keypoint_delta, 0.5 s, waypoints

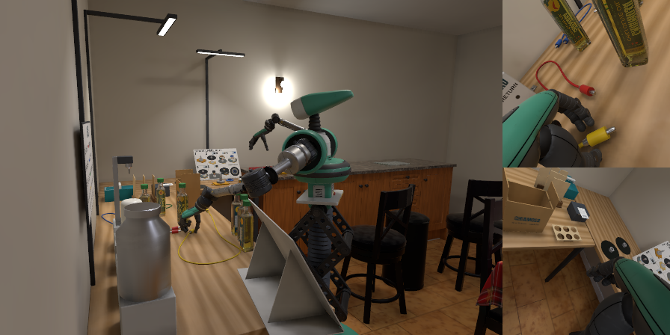R 50 190 2121, 0 100 0, -92 -1 40, 96, tips 15 -12 123, 21 106 124, 4 106 125, -13 107 122, -28 104 102. L -285 527 1513, -2 100 9, 98 4 -21, 32, tips 15 -24 125, 24 -70 125, 7 -70 125, -10 -41 66, -21 -39 59. Base. Camera 547, 0 15 99, 100 -1 0

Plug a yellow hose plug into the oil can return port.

R500499500 L501509500503501499494501501t500500499m500500500r500500500l500500500 B500500500
